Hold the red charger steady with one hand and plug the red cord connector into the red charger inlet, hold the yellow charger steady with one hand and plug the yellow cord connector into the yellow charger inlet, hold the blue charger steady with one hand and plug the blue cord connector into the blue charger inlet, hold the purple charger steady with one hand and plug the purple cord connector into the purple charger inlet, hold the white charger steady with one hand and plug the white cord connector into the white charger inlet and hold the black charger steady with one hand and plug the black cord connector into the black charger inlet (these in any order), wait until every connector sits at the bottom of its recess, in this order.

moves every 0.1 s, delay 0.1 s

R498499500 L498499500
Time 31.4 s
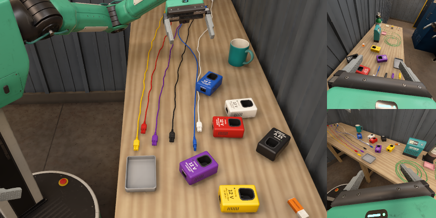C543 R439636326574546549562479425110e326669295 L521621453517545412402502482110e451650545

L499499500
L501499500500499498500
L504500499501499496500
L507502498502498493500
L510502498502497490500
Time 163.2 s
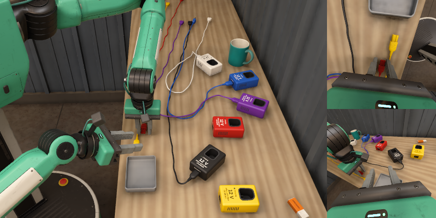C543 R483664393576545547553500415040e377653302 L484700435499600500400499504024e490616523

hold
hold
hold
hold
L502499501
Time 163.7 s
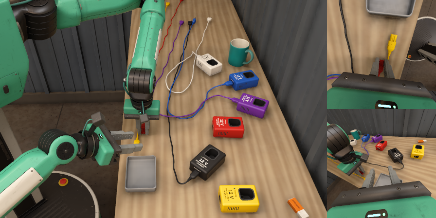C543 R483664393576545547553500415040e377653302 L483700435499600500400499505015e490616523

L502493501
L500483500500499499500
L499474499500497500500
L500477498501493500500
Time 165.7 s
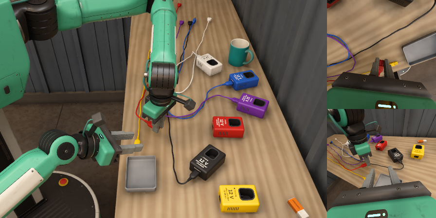C543 R483664393576545547553500415040e377653302 L497686425491599505448500415015e496615514

R499499501 L506496494501482502500
R502500503 L506496493500481502500
R506502506 L506496493500481501500
R512505511 L506496493501482501500
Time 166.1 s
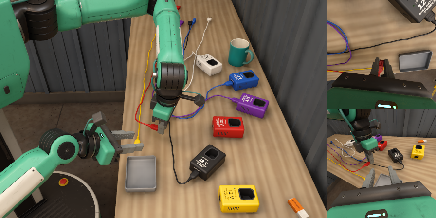C543 R484664394576545547553500415040e378653303 L500684422487599503475500403015e497616512

R518507515 L506496493500482502500
R521507518 L507496493500481502500
R522507519 L506496493500481501500
R521508518 L506496493500481501500
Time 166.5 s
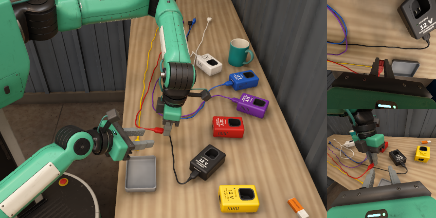C543 R493667401576545547553500415040e386655312 L504683419484599500503500400015e498616510

R519507516e518498519 L506496493499482502500
R514504512e514496514 L506496492499482502500
R508502508e510498510 L506496492499481501500
R503501504e505500505 L506496493499482501500
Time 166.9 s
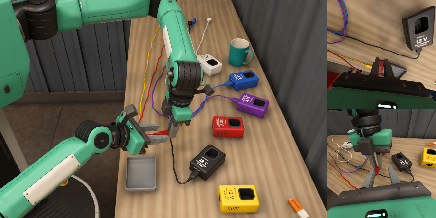C543 R501670408576545547553500415040e392655318 L507682416482598494531500405015e498616510

Re502499502 L506496494499484501500
L504496495500487501500
L502497496500491501500
hold
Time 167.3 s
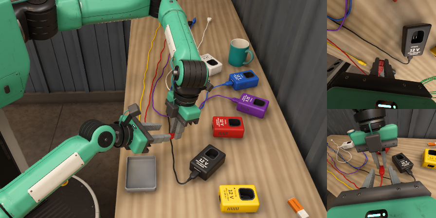C543 R502671408576545547553500415040e392655319 L510681413482598490551500414015e498616509

hold
R498499500
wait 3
L499499500
R499499500
R500501501
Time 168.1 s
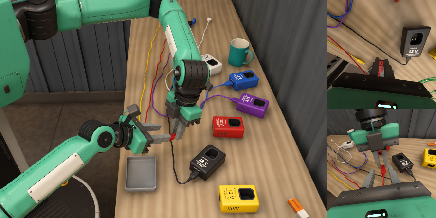C543 R502671408576545547553500415040e392655319 L510681413482598489553500415015e498616509

R502504502
R505509503500500499500
R507512504
R506512504500500499500
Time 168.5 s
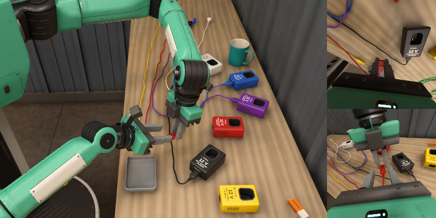C543 R504674409576545547553500415040e393657321 L510681413482598489553500415015e498616509

R505510504
R503508502
R501504501
hold
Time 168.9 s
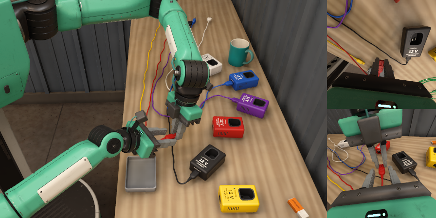C543 R506679410576544547553500415040e393658324 L510681413482598489553500415015e498616509

R499499501
R499499500500500499460
hold
hold
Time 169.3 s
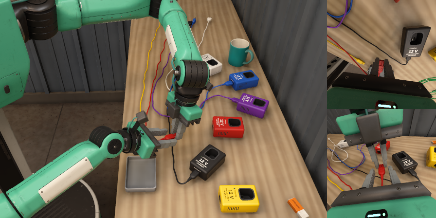C543 R506679411576544547553499415029e393659324 L510681413482598489553500415015e498616509

hold
hold
hold
L498499500500500500525
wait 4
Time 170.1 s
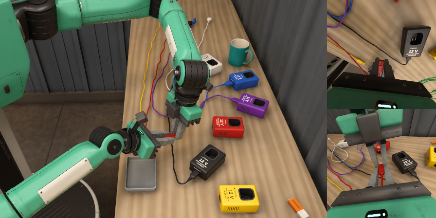C543 R506679410576544547553499415018e393659324 L510681413482598489553500415021e498616509

L499499500
hold
hold
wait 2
L504495503
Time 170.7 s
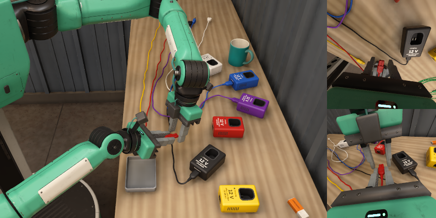C543 R506679410577544547553499415018e393659324 L510681413482598489553500415040e498616509

L511492507500500499540
L518490513501502497540
R498498502 L523490516503504495540
R495498507 L525495516505507492527
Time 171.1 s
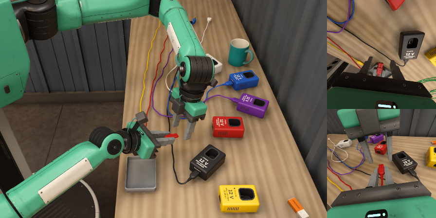C543 R506679411577544547553499415018e393659324 L516678417485598491551500414074e497615511

R492498514500500501500 L524501515506509489500
R488497523 L523504515506510486500e501497498
R485496530499500501500 L524504515506511485500e500495501
R487497526 L523503515506512485500e499498502
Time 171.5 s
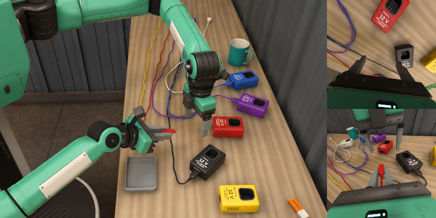C543 R503678418576545547553500415018e394663329 L528679424501600500538500408090e497613512

R491498519 L524504514505511485500
R495499509 L524505513504511484500
L523504512504512484500
R498498500 L522503512503511485500
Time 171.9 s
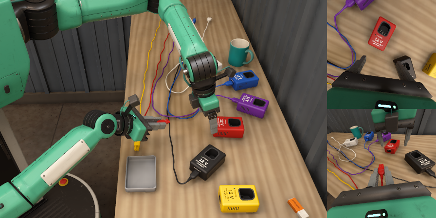C543 R500678425576546547553499415018e394665332 L539681430524597505521500402090e495613515

L524503512502511484500
L524503512501511484500
L521502511501510486500
L515501508501508489500
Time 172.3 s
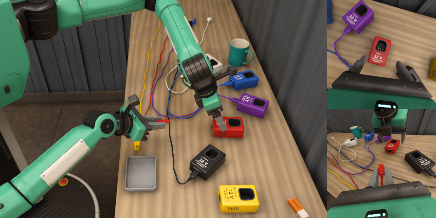C543 R500678425576545547553500415018e394665332 L549683435546589502505500400090e492613520

L509500505500506492500
L503499502
hold
hold
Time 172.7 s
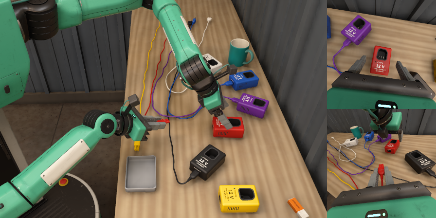C543 R500678425576545547553500415018e394665332 L553684437554584498497500400090e491613522

L503504500
L508510499500500499500
L512517498
L514522498
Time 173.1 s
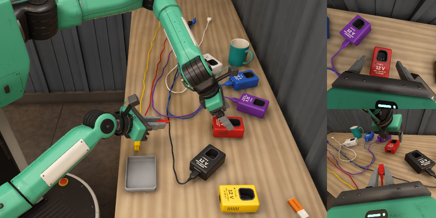C543 R500678425576545547553500415018e394665332 L556687437555584498497500400090e492615520

L514523499500501500500
L512520500
L509514500
L506508500
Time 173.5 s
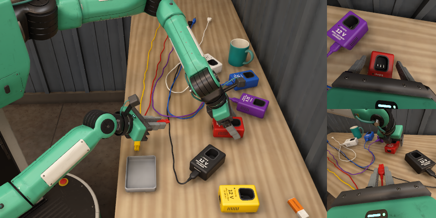C543 R500678425576545547553500415018e394665332 L562697437554584498497500400090e494618516

L502504499
L499500500
hold
hold
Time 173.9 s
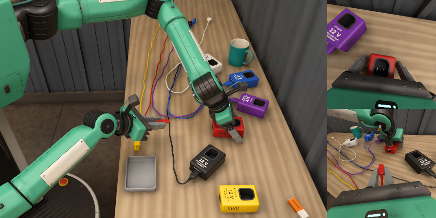C543 R500678425576545547553500415018e394665332 L564699437555584498496500400090e495618515

L499498500500500500460
L499499500500500500460
L499499500500500500460
L498499500500500500460
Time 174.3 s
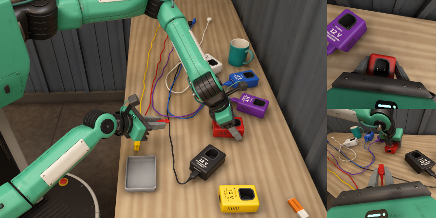C543 R500678425576545547553500415018e394665332 L564699437555584498496500400064e495618515

L498499500500500500490
L498499500500500500490
L499499500500500500490
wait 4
L498493500
L498486500
L497477500500498500500e500491502
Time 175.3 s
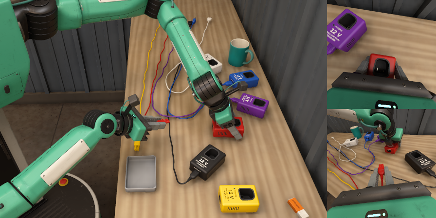C543 R500678425576545547553500415018e394665332 L564697437554584498496500400065e494618516

L493474501500497501500
L485477503500493502500
L477486507500488504500
L471494508499485506500
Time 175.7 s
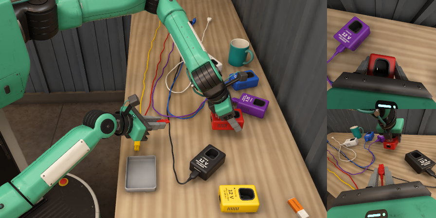C543 R500678425576545547553500415018e394665332 L559689438553585502505500400065e493615518

L467498508499483506500
L465500508499482506500
L464501509498482507500
L464501509498482507500
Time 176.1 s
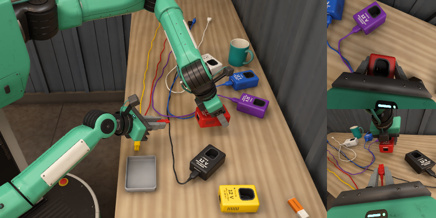C543 R500678425576545547553500415018e394665332 L545688441543589513530499405065e492614520

L464500507498483506500
L467498502498487505500
L471497497498491503500
L479496495499495502500
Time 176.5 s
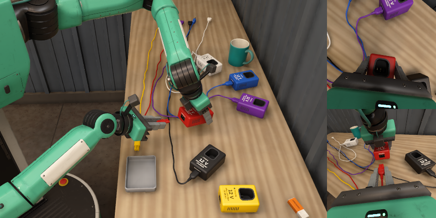C543 R500678425576545547553500415018e394665332 L531688443532593518550499413065e492614521

L486496495500498501500
L493497496
hold
hold
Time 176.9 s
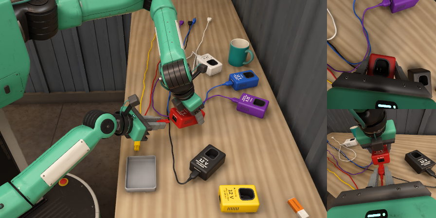C543 R500678425576545547553500415018e394665332 L527688441531593519553500415065e492615520

hold
R503498502
R508498504
R509499505
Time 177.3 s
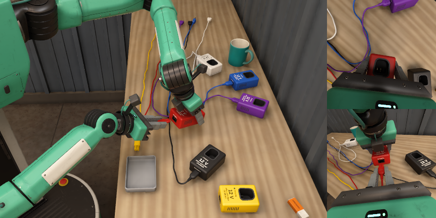C543 R502677426576545547553500415018e396664334 L527688441531593519553500415065e492615520

R507500505
R505501504e507494504 L498498500
R503502502e505494502
R502502501e503498503
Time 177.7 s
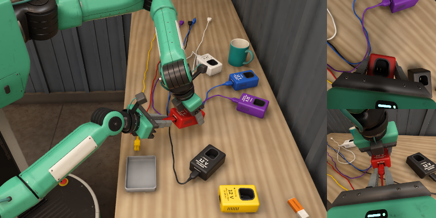C543 R505678428576545547553500415018e398662336 L527688442531593519553500415065e492615520

R501502502e502500504
R501502502e502499504
R502501502e503498504
R502500502e504497504
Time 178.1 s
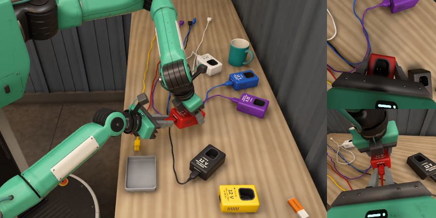C543 R506679428576545547553500415018e398662337 L527688442531593519553500415065e492615520

R503499502e504497504
Re504498504
hold
R500499501500500500500
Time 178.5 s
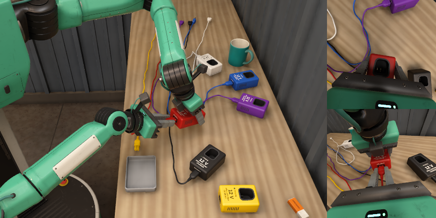C543 R507679429576546547553500415018e399662337 L527688442531593519553500415065e492615520

hold
hold
R501500501
R502500502
R505501504
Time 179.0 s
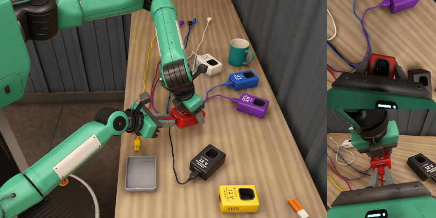C543 R507679429575546547553500415018e400662337 L527688442531593519553500415065e492615520

R507501505
R508502506
R509502507
R509501506
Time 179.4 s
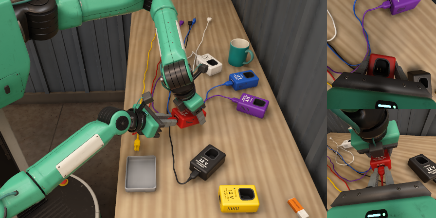C543 R509680430575546547553500415018e401661340 L528688443532593520553500415065e492615521

R507501505
hold
hold
R504500503
R501500502
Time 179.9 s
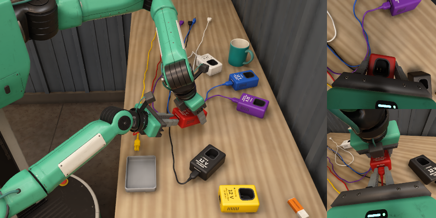C543 R510680431575546547553500415018e401661340 L529688443531593520554500416065e492615521

R497498499
R494497497
R494497497
R494498497
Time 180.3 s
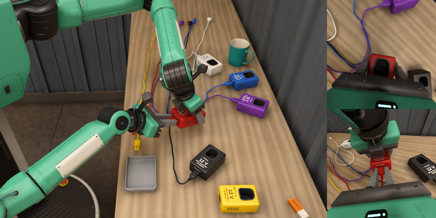C543 R508679429575546547553500415018e400662338 L527688442531593519553500415065e492615520

hold
hold
hold
R497499499500500500522
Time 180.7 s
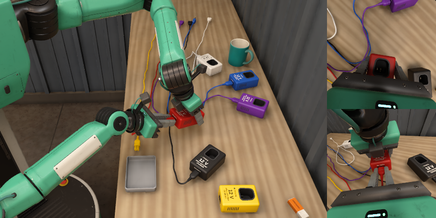C543 R507679429576545547553500415018e399662338 L526688441531593519553500415065e492615520

hold
hold
hold
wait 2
R496494499 L503499502
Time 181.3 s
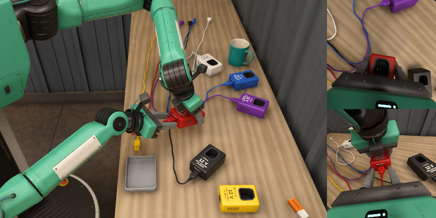C543 R507679429576545547553500415040e399662338 L527688442531593519553500415065e492615520

R494489497 L511500505500501500500
R493483496 L523500505501503498500
R492478495 L534498503502505496500
R492481496 L543495498503508493500e507499489
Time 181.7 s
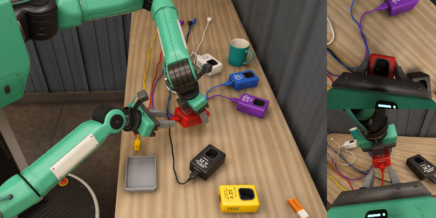C543 R505674428576545547553500415040e399661335 L534688443533593519550500413065e492615520

R494487497 L549492495504511491500
R496493499 L548494493504511491500
L543499493503510491500
R498498500 L531508494502508493500
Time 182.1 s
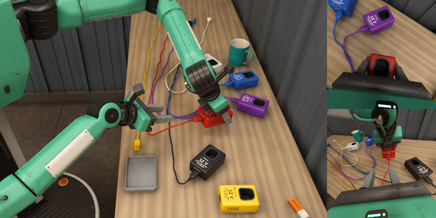C543 R503669427576545547553500415040e399660333 L556687441546587518537500407065e496616514

L518517497502505496500
L507521498501502498500
L501521499
R499499500 L498514500
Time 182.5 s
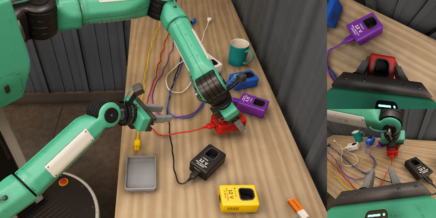C543 R503669427576545547553500415040e399659333 L563695440552584517531500405065e497619510

L498507500
L498501500
L498499500500500500525
hold
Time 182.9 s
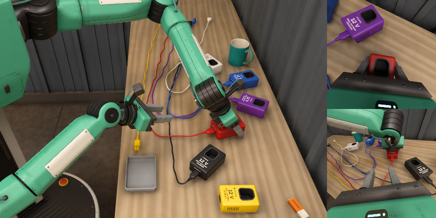C543 R503669427576545547553500415040e399659333 L563699440552584517531500405065e497620510

hold
hold
hold
hold
R496496495500502501500 L495493499
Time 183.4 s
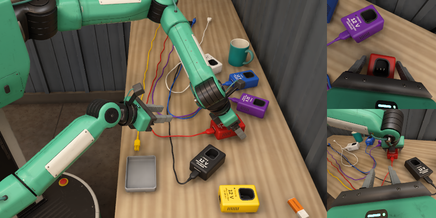C543 R503669427576545547553500415040e399659333 L563699440552584517531500405090e497620510

R494494488499506501500e498500495 L491486497
R490490478499511501500 L485476495
R487486470499515502500 L479470494500501500500e498491506
R485485464499517503500 L476471493500504501500e497489508
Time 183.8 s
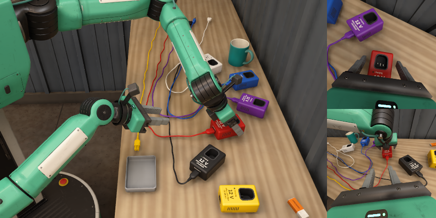C543 R500665417581548535540500408040e396662330 L557690438552584516530500405090e496617513

R485485463499518504500 L476478492499507502500
R485485463498518504500 L476489492499511503500
R484484463499519504500 L475496492500515505460
R484484462499519504500e500490489 L474500491500517506460
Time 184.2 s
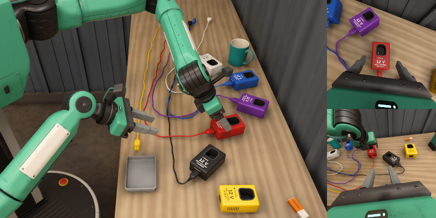C543 R493659401584553512514500401040e392663327 L547684434550587507514500401081e494614517

R483485461499519504500e503481483 L474502491499518506460
R483484462500519504500e503480484 L474503491500518505466
R483484463500519504500e503477483 L474502492500518505500
R482484462500519504500e504468479 L473501492501519506500
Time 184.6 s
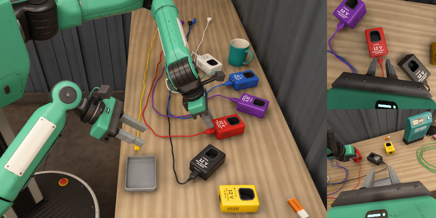C543 R487652385581558488486500401040e393654319 L536686431543590494487500401026e491613522

R482485462501518504500e504462477 L473502492501519506500
R483485464501518504500e504459478 L474502492501518505500
R484486467501517503500e503460481 L473502492502518505500
R487489476500513503500e501467485 L473502493502518505500
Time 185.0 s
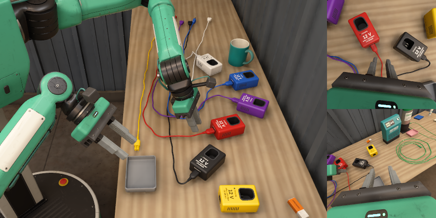C543 R480646369572561469460501408040e394638309 L525687427532594486460500408026e490613524

R491492484500508502500e501474490 L474502493503518505500
R495495492500504501500e500483493 L474502493503518505500
R497499497e501495500 L473502493503518505500
L473501494504518505500
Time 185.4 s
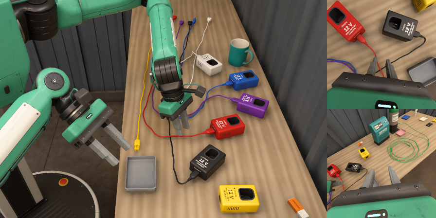C543 R477644365569563463453500412040e394630306 L513688424521596483436500423026e490613523

L473501494504518504500
L474502493504518504500
L474502494504518504500
L474502495505518503500
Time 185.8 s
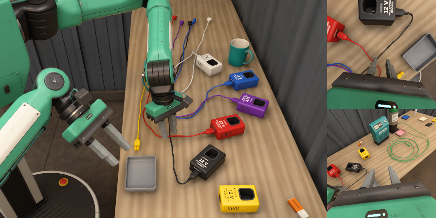C543 R477645365569563464453500412040e394631306 L502689421510598484417500444026e492614520

L474502495505518502500
L474502495505518502500
L474501494505517502500
L475501495505517502500
